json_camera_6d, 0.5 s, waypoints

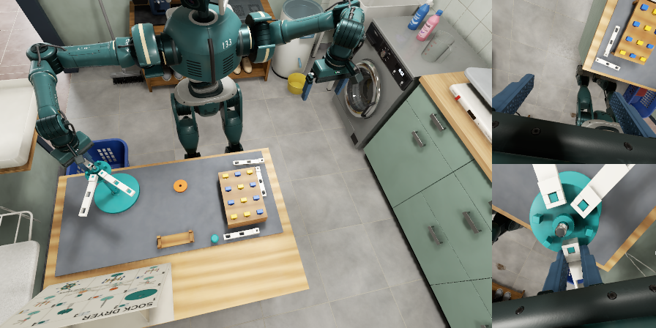R -562 -1 925, -5 49 87, -55 71 -44, 19. L 245 -230 847, -8 48 87, -96 21 -20, 110. Base. Camera 1070, 7 -49 -87
{"right": {"position": [-0.562, -0.001, 0.925], "rotation": [0.831, 0.504, -0.235, -0.553, 0.708, -0.439], "gripper": 0.019}, "left": {"position": [0.245, -0.230, 0.847], "rotation": [0.283, 0.848, -0.448, -0.956, 0.212, -0.201], "gripper": 0.110}, "base": [0.000, 0.000, 0.000]}

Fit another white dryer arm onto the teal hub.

{"right": {"position": [-0.564, -0.002, 0.925], "rotation": [0.836, 0.504, -0.218, -0.545, 0.711, -0.444], "gripper": 0.000}, "left": {"position": [0.243, -0.230, 0.846], "rotation": [0.282, 0.849, -0.447, -0.956, 0.213, -0.199], "gripper": 0.110}, "base": [0.000, 0.000, -0.001]}
